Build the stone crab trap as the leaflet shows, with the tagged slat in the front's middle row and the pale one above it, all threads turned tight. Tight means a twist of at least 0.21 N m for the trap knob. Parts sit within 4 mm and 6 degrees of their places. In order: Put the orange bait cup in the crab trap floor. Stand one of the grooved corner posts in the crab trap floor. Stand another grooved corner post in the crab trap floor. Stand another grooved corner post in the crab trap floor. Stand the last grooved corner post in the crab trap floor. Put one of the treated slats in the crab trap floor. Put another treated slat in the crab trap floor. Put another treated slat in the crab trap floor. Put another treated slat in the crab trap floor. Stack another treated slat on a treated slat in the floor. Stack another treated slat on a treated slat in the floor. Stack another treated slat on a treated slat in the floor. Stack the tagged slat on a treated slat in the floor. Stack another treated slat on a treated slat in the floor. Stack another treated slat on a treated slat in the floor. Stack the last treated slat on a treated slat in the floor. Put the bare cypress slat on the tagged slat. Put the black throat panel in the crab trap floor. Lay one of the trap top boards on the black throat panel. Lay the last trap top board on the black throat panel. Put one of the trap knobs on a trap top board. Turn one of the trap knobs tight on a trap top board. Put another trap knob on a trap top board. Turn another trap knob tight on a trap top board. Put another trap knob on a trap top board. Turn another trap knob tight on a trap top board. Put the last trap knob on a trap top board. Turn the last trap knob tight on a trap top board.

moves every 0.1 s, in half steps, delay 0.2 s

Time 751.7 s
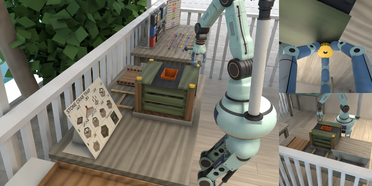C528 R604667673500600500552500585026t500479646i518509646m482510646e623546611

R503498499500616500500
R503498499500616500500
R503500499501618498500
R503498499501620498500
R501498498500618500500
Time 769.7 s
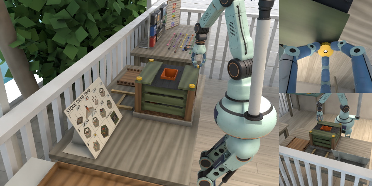C528 R604667672500600500556500583026t500479646i519509646m482511646e622546611

R500498500500594500500
R500496500500570500500
R503496499500552500500
R501498498500548500500i481497492m514485491
R501498498500540500500
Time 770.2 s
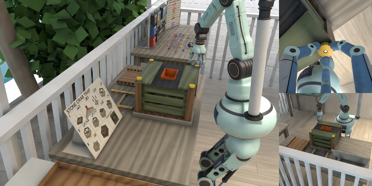C528 R604667673500600499600500507026t500479646i519508646m482512646e622547611

R502496501500526500500i479500491m512482491
R502496501501520498500
R501498498501518498500
R501498498500516500500i478502491m511480490
R501496498500516500500
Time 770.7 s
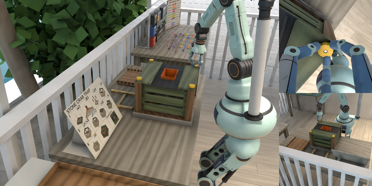C528 R604667673500600500597500476026t500480646i520506646m483513646e622547611

R501496498500518500500i478503491
R500500500500494500500
Ri478504491m510479490
hold
hold
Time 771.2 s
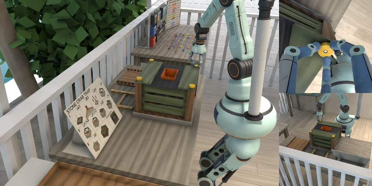C528 R604667673500600500595500469025t500480646i519507646m483513646e622547611

hold
R501498498500488500500t500507497i488500496m508489495
R501496498500474500500t500501500i499500500m501499500
R501496498500480500500t500498500i502501500m499501500
Rt500496500i503502500m497502500
Rt500491499i507505499m493504499
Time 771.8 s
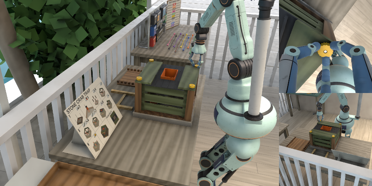C528 R604667673500600500598500482027t500479647i519508646m481512647e622547611

Rt500491500i508506500m493503500
Rt500497500i502503501m498500500
R500480500t500490500i509507501m490505500
R500452500t500494500i504503500m495502500
R519434495t500486500i512508500m487507500
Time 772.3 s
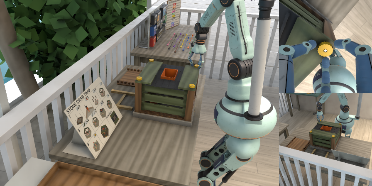C528 R604667672500600500599500484044t500470646i527514646m475515647e623546611

R544424487t500479500i519512500m481511500
R565424482t500475500i522514500m477513500
R581430478
R574444479
R558458484
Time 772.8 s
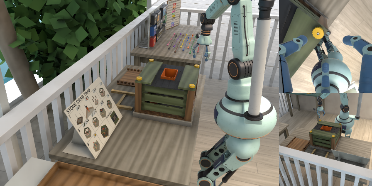C528 R612649670500600500599500484091t500445647i546527647m454527647e629542597

R533476491
R514490497i501500500
hold
hold
hold
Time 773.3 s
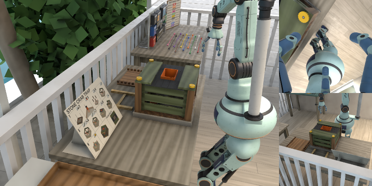C528 R626639666500600500599500484110t500437647i554532647m445531647e632540588

hold
hold
hold
hold
hold
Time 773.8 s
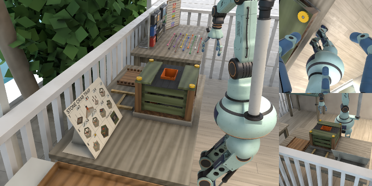C528 R626639666500600500599500484110t500437647i554531647m445532647e632540588

hold
hold
hold
hold
hold
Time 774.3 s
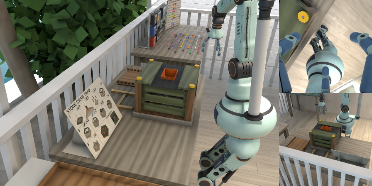C528 R626639666500600500599500484110t500437647i554531647m445532647e632540588

done
